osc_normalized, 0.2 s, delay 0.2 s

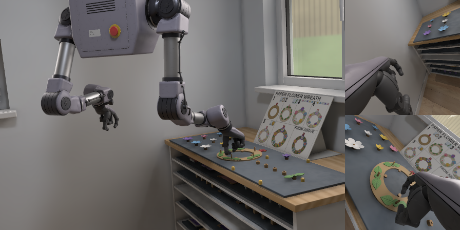R 388 -298 40, 0 0 -100, 94 -34 0, 14, tips 15 26 109, 23 66 109, 5 43 74, -11 40 66, -27 38 59. L 305 290 154, 0 0 -100, -99 -15 0, 33, tips 15 -14 111, 24 -79 112, 5 -44 74, -11 -40 66, -27 -38 59. Base. Camera -1310 -872 519, 88 45 -16, 44 -90 -7

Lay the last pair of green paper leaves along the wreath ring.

[-0.072, -0.108, 0.012, 0.001, -0.007, -0.187, 0.69, 0.000, 0.000, 0.000, 0.000, 0.000, 0.000, 0.000, 0.000, 0.000, 0.000, 0.000, 0.000, 0.000, 0.000, 0.000, 0.000, 0.000, 0.000, 0.000, 0.000, 0.000, 0.31, 0.000, 0.000, 0.000, 0.000, 0.000, 0.000, 0.000, 0.000, 0.000, 0.000, 0.000, 0.000, 0.000, 0.000, 0.000, 0.000, 0.000, 0.000]
